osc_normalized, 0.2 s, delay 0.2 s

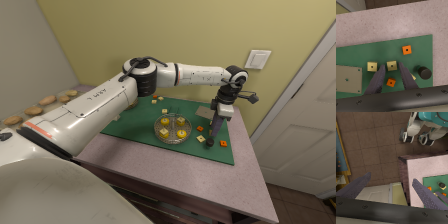R 400 -300 263, 0 0 -100, 0 100 0, 128. L 567 48 30, 0 0 -100, -96 -29 0, 42. Base. Head 32 39. Camera 143 45 432, 66 41 -63, 52 -85 0

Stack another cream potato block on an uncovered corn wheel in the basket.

[0.000, 0.000, 0.000, 0.000, 0.000, 0.000, -1.00, 0.002, -0.005, -0.010, 0.000, 0.000, 0.000, 0.34, 0.000, 0.000, 0.000, 0.000, 0.000]
